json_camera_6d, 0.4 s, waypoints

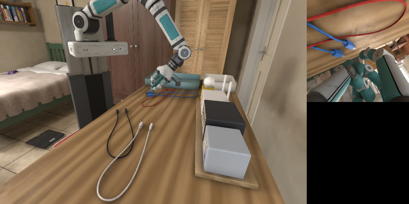R -7 -86 855, -67 69 27, -74 -61 -29, 17, tips 0 30 93, 17 -6 147, -1 -5 126, 7 -11 110, -17 -5 147. Base. Camera 1162, 1 -92 -40
{"arm": {"position": [-0.007, -0.086, 0.855], "rotation": [0.041, 0.396, -0.917, -0.739, -0.606, -0.295], "gripper": 0.017, "thumb": [0.000, 0.030, 0.093], "index": [0.017, -0.006, 0.147], "middle": [-0.001, -0.005, 0.126], "ring": [0.007, -0.011, 0.110], "little": [-0.017, -0.005, 0.147]}, "base": [0.000, 0.000, 0.000]}

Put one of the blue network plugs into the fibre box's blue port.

{"arm": {"position": [-0.010, -0.050, 0.877], "rotation": [0.032, 0.397, -0.917, -0.739, -0.609, -0.289], "gripper": 0.027, "thumb": [0.000, 0.028, 0.100], "index": [0.018, -0.006, 0.146], "middle": [-0.010, -0.013, 0.111], "ring": [0.012, -0.017, 0.095], "little": [-0.018, -0.006, 0.146]}, "base": [0.000, 0.000, 0.000]}
